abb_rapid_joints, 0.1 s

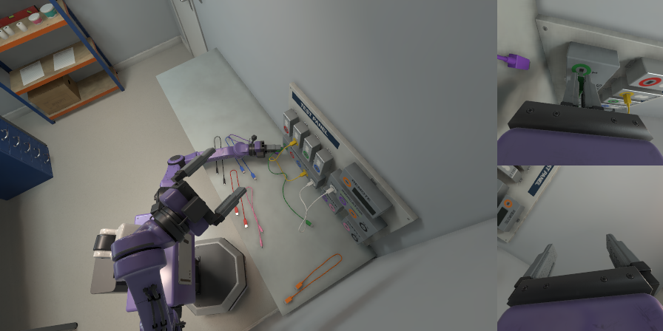R joints 157 1 104 31 89 82 -148, 406 62 785, 71 69 -16, -43 60 68, 94. L joints 161 124 18 100 137 10 6, 586 502 91, 99 -12 0, 0 0 100, 12. Torso joints 690. Base. Camera 484 -160 1235, -5 46 -89, 99 -11 -12
T_ROB_R: MoveAbsJ [157.2,0.8,104.2,31.3,89.4,81.9,-147.9], vmax, fine, tool0;
T_ROB_R: g_MoveTo 94.0;
T_ROB_L: MoveAbsJ [160.5,123.9,18.3,99.9,137.1,10.1,5.9], vmax, fine, tool0;
T_ROB_L: g_MoveTo 11.7;
Set_torso [689.8];
Set_base [0.0,0.0,0.0];

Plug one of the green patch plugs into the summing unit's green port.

T_ROB_L: MoveAbsJ [162.7,123.5,16.7,98.4,137.0,10.4,5.9], vmax, fine, tool0;
T_ROB_L: g_MoveTo 0.0;
